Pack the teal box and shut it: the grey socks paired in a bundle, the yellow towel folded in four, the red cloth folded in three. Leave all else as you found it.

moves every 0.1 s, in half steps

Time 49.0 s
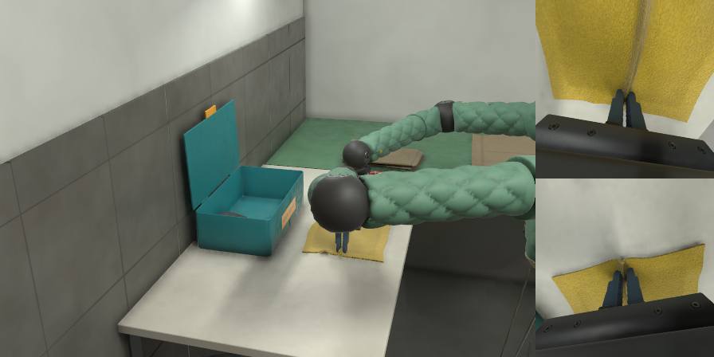C522 R563716691500600500595500470007e657656774 L547716636500600500595500469007e533623517

hold
hold
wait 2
R496482501 L496480501
R488456505 L487454503e500480500
R480428507 L480428507e501466502
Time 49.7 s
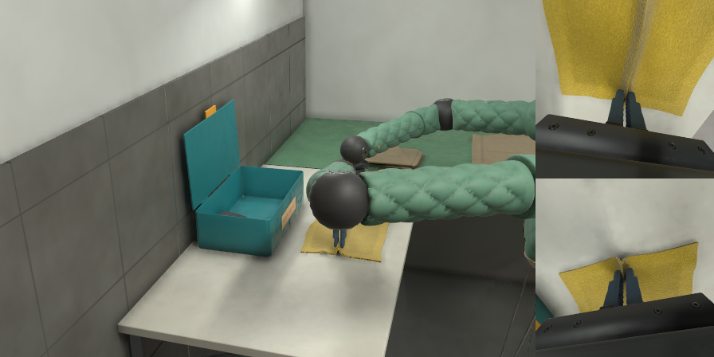C522 R561710692500600500595500470007e657654774 L544710637500600500595500469006e533621516

R474406509 L474408509e503458503
R464404513 L464406513e502464506
R451410516 L451408516e501470510
R440418519 L442418518e499474517
R440430519 L440430519e497480521
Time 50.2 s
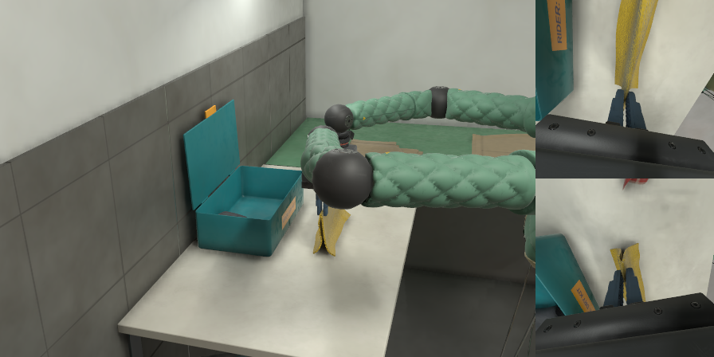C522 R548686696500600500595500470007e649642772 L531686641500600500595500469006e535610516

R452446517 L450444519e497484524
R468458512 L466460513e497488521
R487478506 L484476506
R498490501 L498490501
hold
